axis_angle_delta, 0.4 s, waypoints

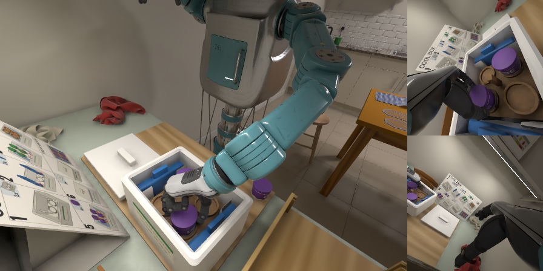R 405 -38 495, 0 0 -100, 100 0 0, 96, tips 15 -12 123, 21 106 124, 4 106 125. L 628 380 129, 11 9 -99, -61 79 0, 38, tips 15 -10 125, 15 -81 125, 7 -45 63. Camera 764 555 501, -57 -58 -59, -75 66 8

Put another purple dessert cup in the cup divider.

left position: 0.0 0.0 0.1; gripper: 4.6; thumb: -0.1 0.5 0.0; index: 0.0 -0.7 0.0; middle: 0.0 0.2 0.7
